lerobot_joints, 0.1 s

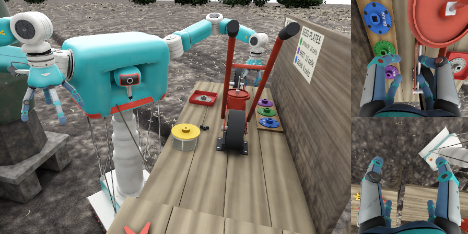R joints 91 99 -59 129 119 -98 -35, 318 -347 1017, 1 0 -100, 0 100 0, 126, tips 0 -73 123, 72 0 123, 0 72 123, -72 0 123. L joints 92 116 -98 103 -74 78 -96, 332 586 901, 0 -1 -100, -17 -99 1, 51, tips 0 32 123, 33 0 123, 0 -32 123, -32 0 123. Torso joints 341. Base. Camera 966 -440 1302, -68 56 -47, 63 78 1
{"right_j1.pos": 91.4, "right_j2.pos": 99.1, "right_j3.pos": -59.2, "right_j4.pos": 129.3, "right_j5.pos": 118.7, "right_j6.pos": -97.8, "right_j7.pos": -35.2, "right_grip.pos": 100, "right_thumb_x.pos": 0.0, "right_thumb_y.pos": -72.6, "right_thumb_z.pos": 123.2, "right_index_x.pos": 72.4, "right_index_y.pos": 0.0, "right_index_z.pos": 123.3, "right_middle_x.pos": 0.0, "right_middle_y.pos": 72.4, "right_middle_z.pos": 123.3, "right_ring_x.pos": -72.4, "right_ring_y.pos": 0.0, "right_ring_z.pos": 123.3, "left_j1.pos": 91.6, "left_j2.pos": 115.5, "left_j3.pos": -98.0, "left_j4.pos": 103.5, "left_j5.pos": -74.0, "left_j6.pos": 78.3, "left_j7.pos": -96.4, "left_grip.pos": 41, "left_thumb_x.pos": 0.0, "left_thumb_y.pos": 32.4, "left_thumb_z.pos": 122.9, "left_index_x.pos": 33.3, "left_index_y.pos": 0.0, "left_index_z.pos": 122.6, "left_middle_x.pos": 0.0, "left_middle_y.pos": -32.3, "left_middle_z.pos": 123.3, "left_ring_x.pos": -32.2, "left_ring_y.pos": 0.0, "left_ring_z.pos": 123.2, "t1.pos": 341.1, "forward.pos": 0.0, "left.pos": 0.0, "turn_left.pos": 0.0}

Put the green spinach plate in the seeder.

{"right_j1.pos": 91.5, "right_j2.pos": 99.1, "right_j3.pos": -59.2, "right_j4.pos": 129.2, "right_j5.pos": 118.8, "right_j6.pos": -97.8, "right_j7.pos": -35.2, "right_grip.pos": 100, "right_thumb_x.pos": 0.0, "right_thumb_y.pos": -72.5, "right_thumb_z.pos": 123.2, "right_index_x.pos": 72.3, "right_index_y.pos": 0.0, "right_index_z.pos": 123.3, "right_middle_x.pos": 0.0, "right_middle_y.pos": 72.3, "right_middle_z.pos": 123.3, "right_ring_x.pos": -72.3, "right_ring_y.pos": 0.0, "right_ring_z.pos": 123.3, "left_j1.pos": 88.4, "left_j2.pos": 108.2, "left_j3.pos": -100.1, "left_j4.pos": 91.7, "left_j5.pos": -72.0, "left_j6.pos": 74.2, "left_j7.pos": -101.6, "left_grip.pos": 41, "left_thumb_x.pos": 0.0, "left_thumb_y.pos": 32.0, "left_thumb_z.pos": 122.8, "left_index_x.pos": 33.3, "left_index_y.pos": 0.0, "left_index_z.pos": 122.6, "left_middle_x.pos": 0.0, "left_middle_y.pos": -31.9, "left_middle_z.pos": 123.2, "left_ring_x.pos": -32.5, "left_ring_y.pos": 0.0, "left_ring_z.pos": 123.3, "t1.pos": 341.1, "forward.pos": 0.1, "left.pos": 0.0, "turn_left.pos": 0.0}
